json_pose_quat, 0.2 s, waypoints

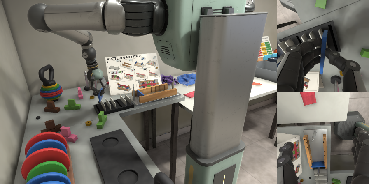R 453 -305 261, 1 0 -100, -100 -2 -1, 126, tips 0 -75 145, 23 74 147, 0 74 147, -23 74 147. L 479 308 136, -1 -12 -99, 42 90 -12, 2, tips 0 11 144, 23 -9 146, 0 -9 146, -23 -9 146. Base. Camera -519 505 548, 84 -38 -39, -42 -90 -4
{"right": {"position": [0.453, -0.305, 0.261], "rotation": [0.003, -0.715, 0.699, -0.002], "gripper": 0.126, "thumb": [0.000, -0.075, 0.145], "index": [0.023, 0.074, 0.147], "middle": [0.000, 0.074, 0.147], "ring": [-0.023, 0.074, 0.147]}, "left": {"position": [0.479, 0.308, 0.136], "rotation": [0.007, 0.213, 0.975, -0.061], "gripper": 0.002, "thumb": [0.000, 0.011, 0.144], "index": [0.023, -0.009, 0.146], "middle": [0.000, -0.009, 0.146], "ring": [-0.023, -0.009, 0.146]}, "base": [0.000, 0.000, 0.000]}

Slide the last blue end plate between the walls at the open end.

{"right": {"position": [0.452, -0.302, 0.263], "rotation": [0.002, -0.715, 0.699, -0.003]}, "left": {"position": [0.478, 0.310, 0.136], "rotation": [0.008, 0.213, 0.975, -0.062], "gripper": 0.000, "thumb": [0.000, -0.017, 0.127], "index": [0.023, 0.006, 0.139], "middle": [0.000, 0.009, 0.137], "ring": [-0.023, 0.007, 0.138]}, "base": [0.009, -0.006, -0.039]}
